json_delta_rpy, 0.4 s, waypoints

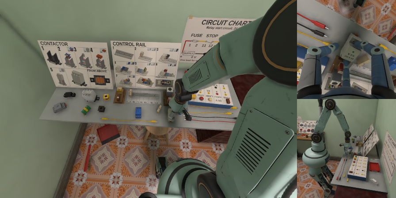R 315 72 56, -1 -1 -100, 9 100 -1, 47, tips 0 -30 146, 29 15 147, -29 16 147. Base. Camera 39 213 673, 51 2 -86, 4 -100 0

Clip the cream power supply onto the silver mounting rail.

{"arm": {"position": {"x": -0.1, "y": 0.9, "z": 9.2}, "grip": 0.22, "thumb": {"thumb_x": 0.0, "thumb_y": 1.7, "thumb_z": -0.3}, "index": {"index_x": -5.4, "index_y": -1.6, "index_z": -1.9}, "middle": {"middle_x": 5.5, "middle_y": -2.1, "middle_z": -1.9}}, "base": {"forward": -0.1, "left": 0.2, "turn_left": 0.0}}
